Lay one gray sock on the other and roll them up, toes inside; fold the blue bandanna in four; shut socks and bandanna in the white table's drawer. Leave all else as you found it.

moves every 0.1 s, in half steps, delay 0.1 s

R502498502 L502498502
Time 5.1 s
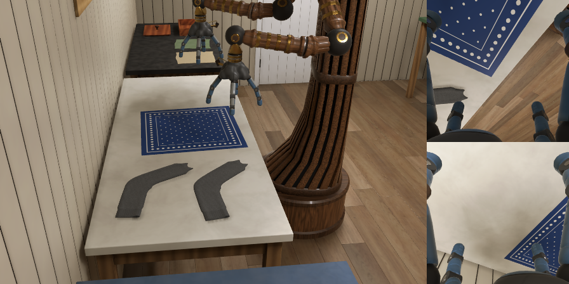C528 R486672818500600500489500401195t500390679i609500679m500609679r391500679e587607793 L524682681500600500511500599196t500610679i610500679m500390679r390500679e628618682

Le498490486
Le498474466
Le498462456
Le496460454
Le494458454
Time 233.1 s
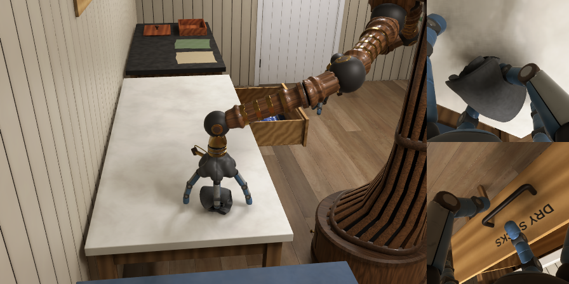C528 R636741808453588496412453491040t500470679i643500660m500530679r354500658e767652835 L504714549500600500503500600011t500509679i603500681m500479680r394500682e602608557

L505422509i494500502r506500502e511458489
L505424507i494500502r506500502e509456491
L503440508i494500501r506500502
L503468504i494500501
Li494500501
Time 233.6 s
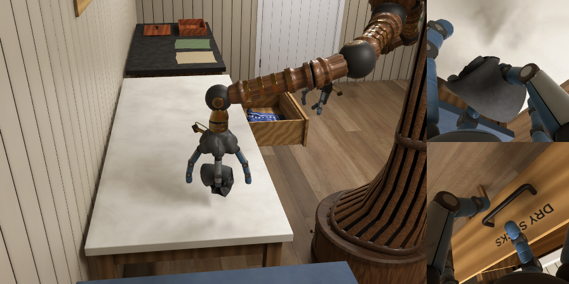C528 R636741809453588496412453491040t500470679i643500660m500530679r354500658e767652835 L505694551500600500503500600011t500509679i594500684m500479680r403500685e606596553

L502498500i494500501
Li494500501
hold
Li496500500
L504496503
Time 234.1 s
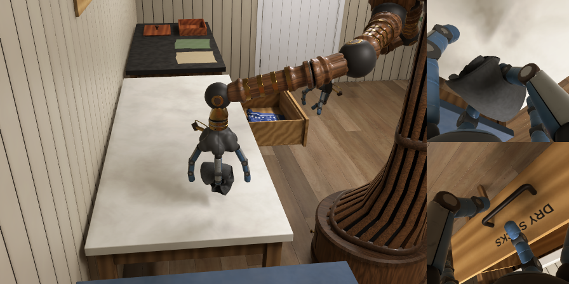C528 R636741808453588496412453491040t500470679i643500660m500530679r354500658e767652835 L505694551500600500503500600011t500509679i586500685m500479680r405500685e606595554

L504496503i498500500
Li498500500
L502496502i498500500
Li498500500
Li498500500
Li498500500
hold
L507496509i498500500
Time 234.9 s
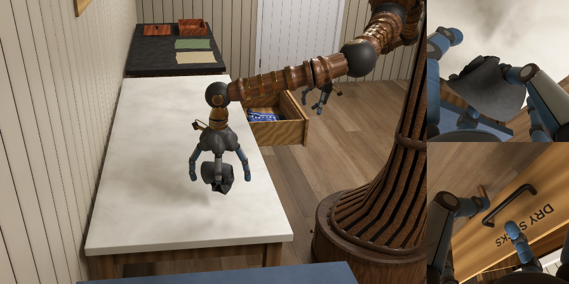C528 R636741809453588496412453491040t500470679i643500660m500530679r354500658e767652835 L505694552500600500503500600011t500509679i580500685m500479680r405500685e606595553

L518498546500504502500
L531498583500508502500e520490487
L537498598500508500500i499500500e511484492
L537498600500508498500e506490497
L535500598502508500500e504494497
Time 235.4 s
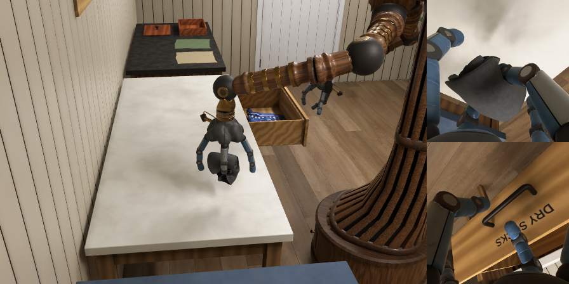C528 R636741809453588496412453491040t500470679i643500660m500530679r354500658e767652835 L511693570500600499508501600011t500509679i579500685m500479680r405500685e610593551

L537502598502508500500i499500500e498498500
L537498596502508500500e494498503
L535498598502508500500e489494506
L537500598502508498500e485502508
L537498598502508498500e481504511
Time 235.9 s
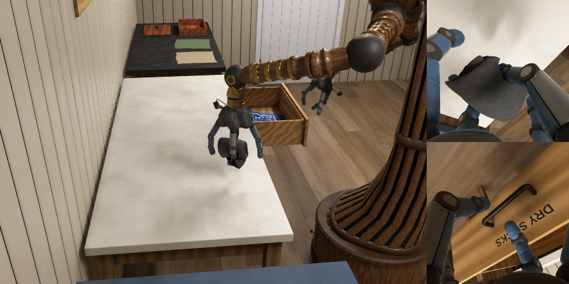C528 R636741808453588496412453491040t500470679i643500660m500530679r354500658e767652835 L521694597499600500516501599011t500509679i578500685m500479680r405500685e610591551

L535500596502508500500e476498513
L537502598502510500500
L535498598500510500500
L535496596500508500500e461504525
L537500598502508498500e461504525
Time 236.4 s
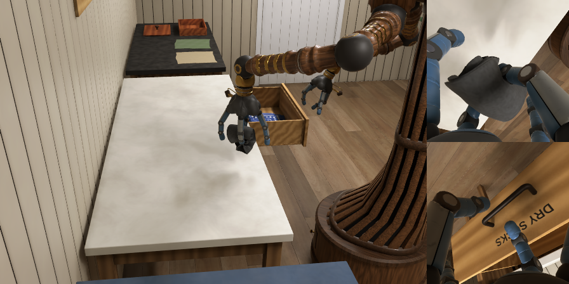C528 R636741809453588496412453491040t500470679i643500660m500530679r354500658e767652835 L530695624499600499524501597010t500509679i578500685m499479680r405500685e603591555

L535500598502508498500e454510532
L537500596500508500500e454514534
L537498596500508500500e451510539
L535498596502508500500e451510541
L535500596502510500500e448518549
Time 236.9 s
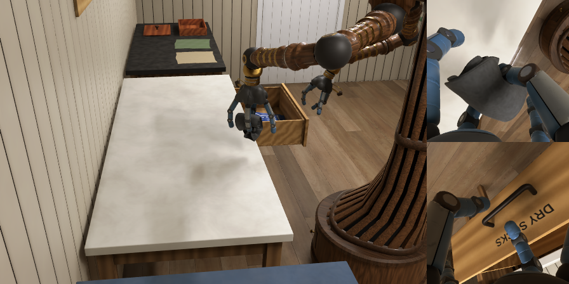C528 R636741809453588496412453491040t500470679i643500660m500530679r354500658e767652835 L540695651500600499531501595010t500509679i578500685m498479680r405500685e591593564

L535500596500510500500e445520556
L537500596500508500500e443514560
L537500596502508500500e446516564
L535500596502508500500e447518570
L535500596502508500500e447518576
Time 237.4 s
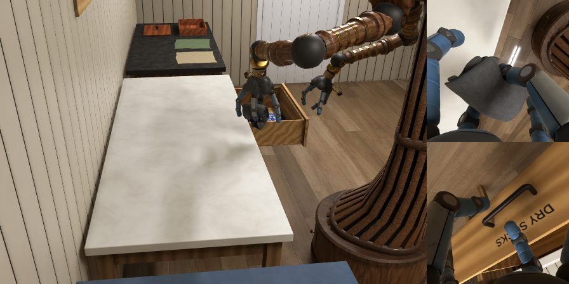C528 R636741809453588496412453491040t500470679i643500660m500530679r354500658e767652835 L549696679500600500539500592010t500509679i578500685m498479680r405500685e576597579

L537502596502510500500
L537506596500510500500
L537510594500508500500e455526591
L535514594502510500500e460522594
L535516594502510500500e466524593
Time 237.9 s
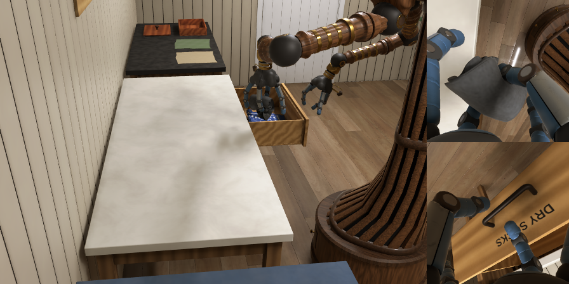C528 R636741809453588496412453491040t500470679i643500660m500530679r354500658e767652835 L559698706500600499546500589010t500509679i578500685m497479680r405500685e562604602

L536520592502510502500e472530596
L536522592502510502500e477528598
L534520592502510500500e481524599
L534520592502510500500e487524601
L534520592502510502500e493526600
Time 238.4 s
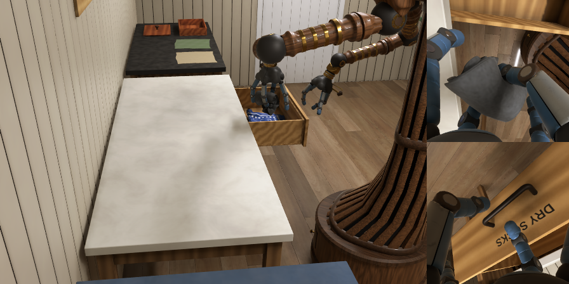C528 R636741809453588496412453491040t500470679i643500660m500530679r354500658e767652835 L568704733500600500555500584010t500509679i578500685m497480680r405500685e554610629

L536520592502510502500e497524601
R502498498 L536522590502510500500e503524600
L532526589502510500500e509526596
L527544579502508502500e516534587
L519564566502506502500e520540576
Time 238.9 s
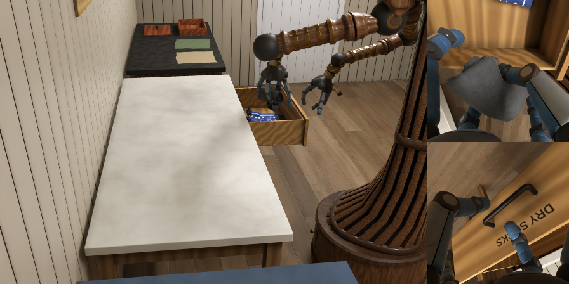C528 R637741809453588496412453491040t500470679i643500660m500530679r354500658e768652835 L578711759500600499562500578010t500509679i578500685m497480680r405500685e554617658

L511580551e524546559
L505578536e524544543
L502546516
L500514502
hold
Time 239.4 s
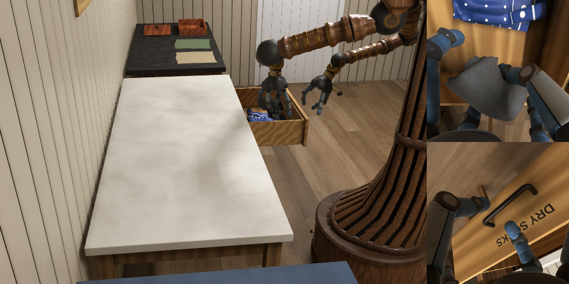C528 R637741809453588496412453491040t500470679i643500660m500530679r354500658e768652835 L580729770500600499564500577010t500509679i578500685m497480680r405500685e559627673

hold
hold
hold
L497498496
L497500494
hold
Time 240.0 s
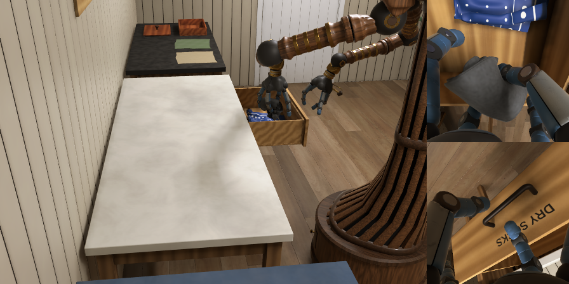C528 R637741809453588496412453491040t500470679i643500660m500530679r354500658e768652835 L580729770500600500564500577010t500509679i578500685m497480680r405500685e559627672

hold
hold
L502540498
L504582497e520544515
L508596497e525548519
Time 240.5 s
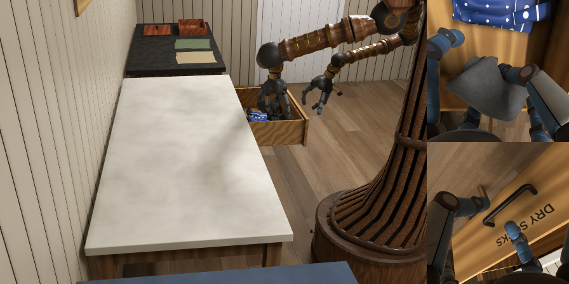C528 R637741809453588496412453491040t500470679i643500660m500530679r354500658e768652835 L580735769500600500564500577010t500509679i578500685m497480680r405500685e560629672

L506590499e526546517
L504576499e524540515
L504562497e522534511
L503552496e517526510
L501544496e515524510
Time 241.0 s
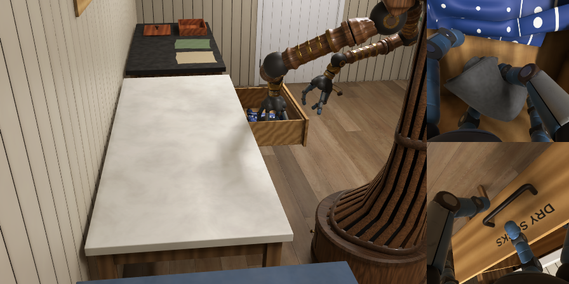C528 R637741809453588496412453491040t500470679i643500660m500530679r354500658e768652835 L581757770500600499564500577010t500509679i578500685m497480680r405500685e567641676

L500524498
hold
hold
L502498498
hold
hold
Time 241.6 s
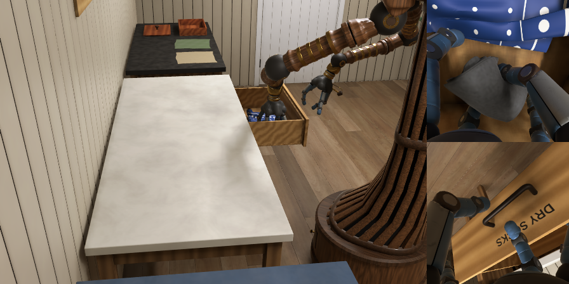C528 R637741809453588496412453491040t500470679i643500660m500530679r354500658e768652835 L581762770500600500564500577010t500509679i578500685m497480680r405500685e568644677

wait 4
Lt500503500m503500499
Lm503498500
Lt500503500m503498500
Lt500503500m502498500
Lt500503500m501498500
Lt500503500m500498500
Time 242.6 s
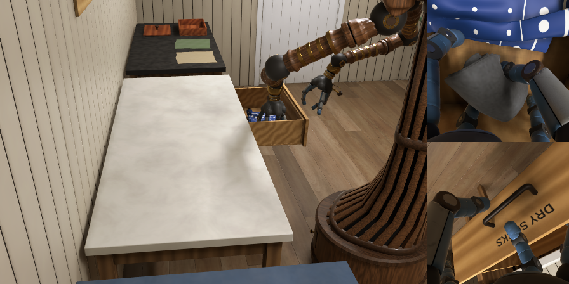C528 R637741809453588496412453491040t500470679i643500660m500530679r354500658e768652835 L581762770500600500564500577019t500514680i578500685m500476681r405500685e568644677

Lt500503500m500498500
Lt500503500m500498500
Lt500503500m500498500
Lt500503500m500498500
Lt500503500m500498500
Lt500503500m500498500
Lt500503500m500498500
Lt500503500m500498500
Lt500503500m500498500
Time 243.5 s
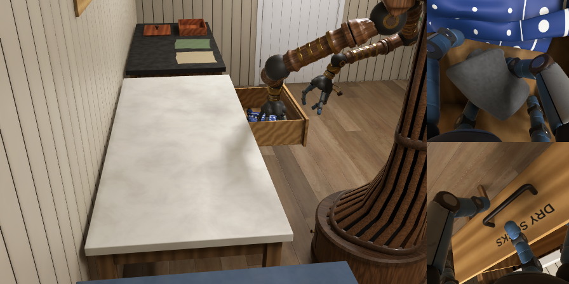C528 R637741809453588496412453491040t500470679i643500660m500530679r354500658e768652835 L581762770500600500564500577035t500524680i578500685m500470681r405500685e568644677

Lt500503500m500498500
Lt500503500m500498500
Lt500503500m500498500
Lt500503500m500498500
Lt500503500m500498500
Lt500503499m500498499
Lt500503499m500498499
Lt500503499m500498500
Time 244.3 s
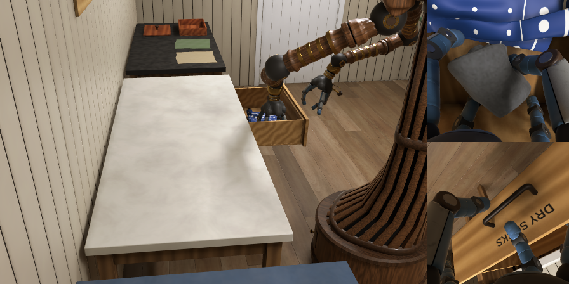C528 R637741809453588496412453491040t500470679i643500660m500530679r354500658e768652835 L581762770500600500564500577047t500532680i578500685m500466680r405500685e568644677

Lt500503499m500498500
Lt500503499m500498500
Lt500503499m500498500
Lt500503499m500498500
Lt500504499m500498499
L500492498t500505500m500498499
L500480498t500506501m500498500
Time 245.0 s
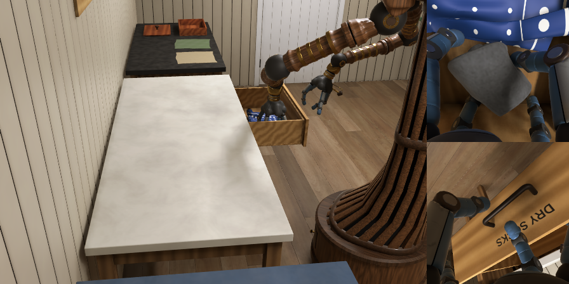C528 R637741809453588496412453491040t500470679i643500660m500530679r354500658e768652835 L581762770500600500564500577058t500539677i578500685m500462679r405500685e568644677

L500470498t500506501m500498499
L500466498t500506501m500498500
L502466500t500506500m500498499
L502466500t500506500m500498499e490482503
L502454498t500506500m500498499e486474500
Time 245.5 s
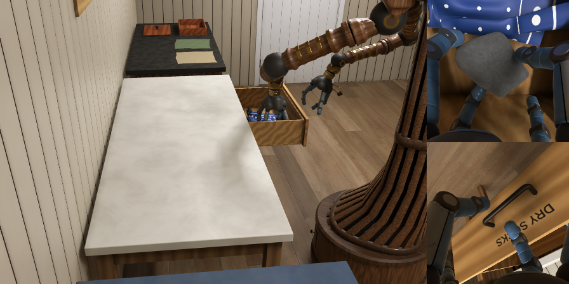C528 R637741809453588496412453491040t500470679i643500660m500530679r354500658e768652835 L581754770500600500564500577070t500549678i578500685m500459679r405500685e566641675

L500430498t500507501i499500500m500497500e481464494
L500412498t500507500m500496500e479458491
L499404496t500506500m500496500e477454491
L499402494m500496500e477450491
L492402489m500496500e478450487
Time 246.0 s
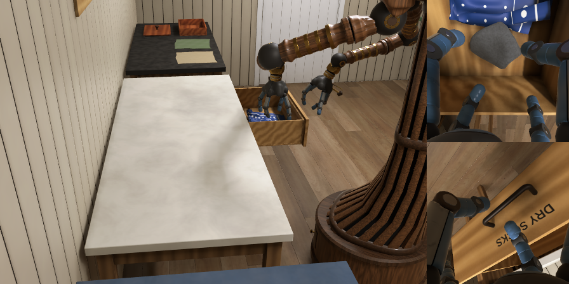C528 R637741809453588496412453491040t500470679i643500660m500530679r354500658e768652835 L580732769499600501564500577085t500559679i577500685m500454678r405500685e560630672

L488404483m500496501e479452481
L483408476m500495501e480452474
L478408471e482452470
L476408469m500496500e484452468
L482428474m500496500e487458476
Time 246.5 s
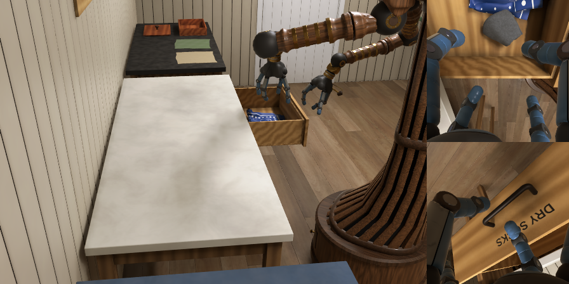C528 R637741809453588496412453491040t500470679i643500660m500530679r354500658e768652835 L576706764499600501564500577092t500560679i577500685m500448679r405500685e554616664

L492464485
L497492496m500496500
Lm500496500
Lm500496500
R492514497499500506500
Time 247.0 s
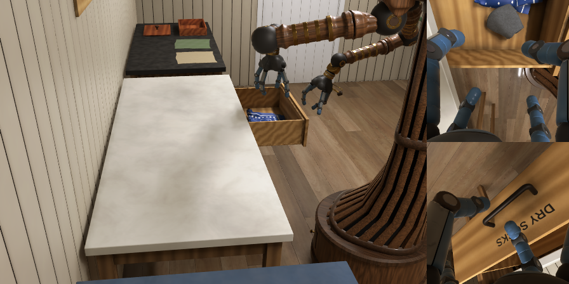C528 R637741809453588496412453491040t500470679i643500660m500530679r354500658e768652835 L574699762500600500564500577098t500560679i577500685m500442679r405500685e552610661

R469548494497500523500e497524478
R453564492498500531500e489530479
R451548492497500527500
R451526492499500520500
R451514492500500516500
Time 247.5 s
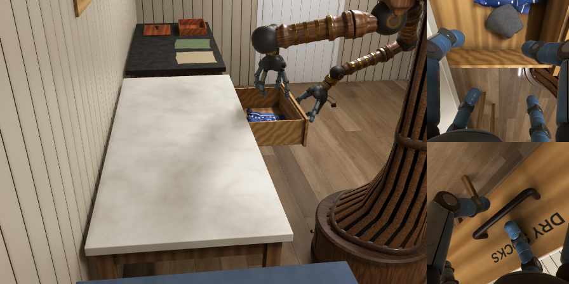C528 R626752808437577493423437493038t500470679i643500660m500528678r354500658e765658831 L574699762500600500564500577099t500560679i577500685m500441679r405500685e552610661

R442508491500500512500
R428504489499500510500m501504502
R414502489499500510500m500506502
R406500488499502508500
R401498487501502508500m500507502
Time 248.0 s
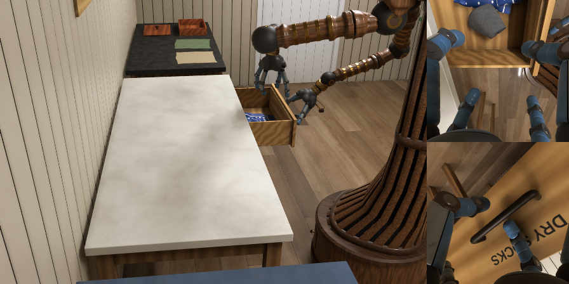C528 R606754806428569492431428493036t500470679i643500660m500526678r354500658e755667827 L574699762500600500564500577099t500560679i577500685m500441679r405500685e553610661

R401498487501500508500m500508503e424546472
R403496487499500508500m500509503
R405496486499502508500m500510503
R404496489501502510500m500510503
R404496489501502510500m500510503
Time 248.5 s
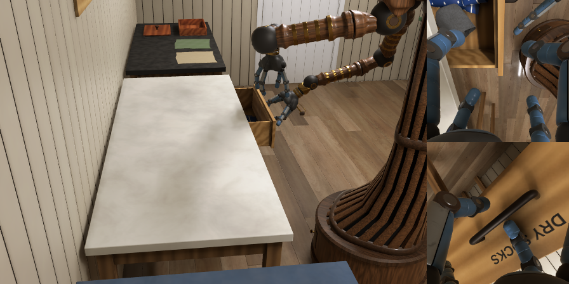C528 R579754803423564492437423494037t500470679i643500660m500527678r354500658e734677821 L574699762500600500564500577099t500560679i577500685m500441679r405500685e552610661

R404496489501502508500m500510503
R406498488501500508500m500510503
R410498488499500510500
R418496489499502508500m500511503 L502498498
R432496491501502506500
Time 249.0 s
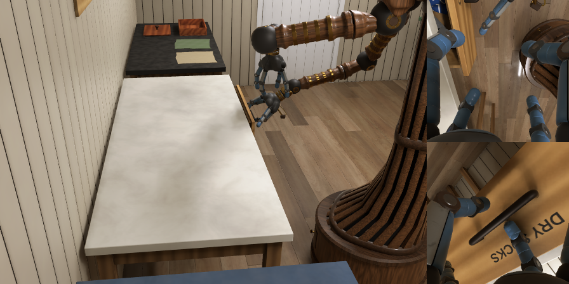C528 R552754801419557491443418495039t500470679i643500660m500529678r354500658e710680817 L574699761500600500564500577099t500560679i577500685m500441679r405500685e552610661

R453496494
R467496496
R469496498m501508503
R475496497m501507504
R488496498
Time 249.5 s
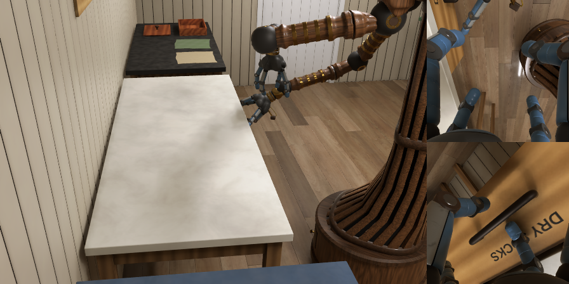C528 R540754799417556492444417495039t500470679i643500660m500529677r354500658e697680814 L574699761500600500564500577099t500560679i577500685m500441679r405500685e552610661

hold
Rm500513506
Rm500514506
Rm500515506
R502500500m500516506
R531486502501500496500
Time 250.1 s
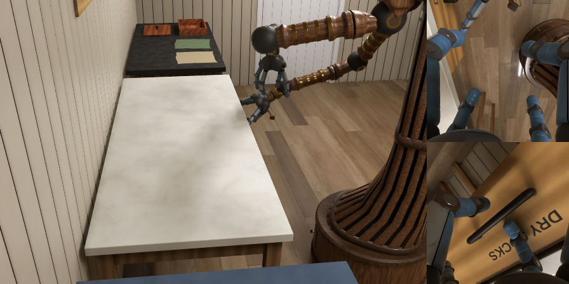C528 R540753799417555492445416495036t500470679i643500660m500526677r354500658e697680814 L574699761500600500564500577099t500560679i577500685m500441679r405500685e552610661

R561470504501500494500m499516506
R581462505501500492500m499504501e574496527
R586462507501500492500m500492497
R586462509499498494500m500489496
R582466507499498494500
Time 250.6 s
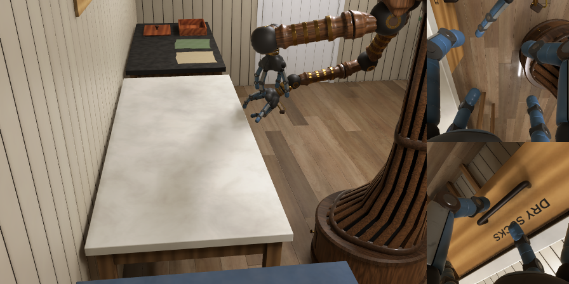C528 R556746801419559493441419494049t500470679i643500660m500539682r354500658e714681817 L574699761500600500564500577099t500560679i577500685m500441679r405500685e552610661

R555480503m500496498
Rm500498499
R504500499
R502500500500500498500
hold
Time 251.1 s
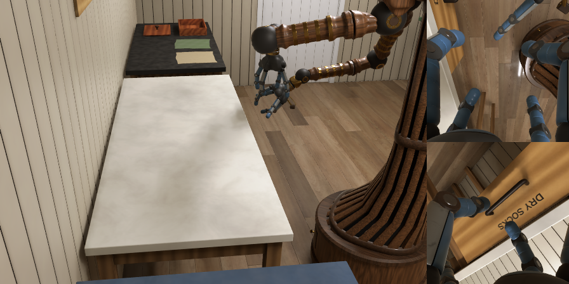C528 R567741802421561492440421494040t500470679i643500660m500530679r354500658e724679820 L574699761500600500564500577099t500560679i577500685m500441679r405500685e552610661

hold
hold
R502498500
hold
hold
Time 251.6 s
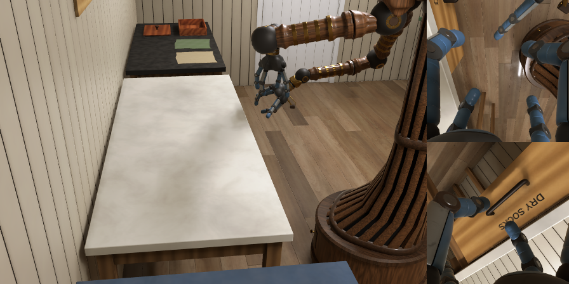C528 R567741802421561492439421494040t500470679i643500660m500530679r354500658e725679820 L574699761500600500564500577099t500560679i577500685m500441679r405500685e552610661

hold
hold
hold
hold
hold
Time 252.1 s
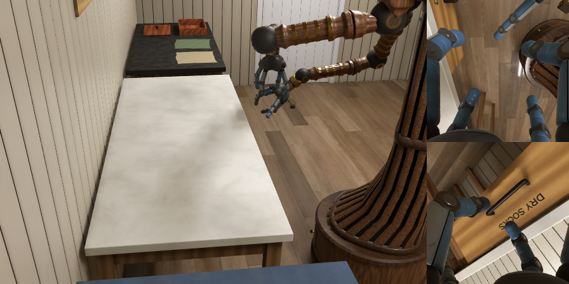C528 R567741802421561492439421494040t500470679i643500660m500530679r354500658e724679820 L574699761500600500564500577099t500560679i577500685m500441679r405500685e552610661

done
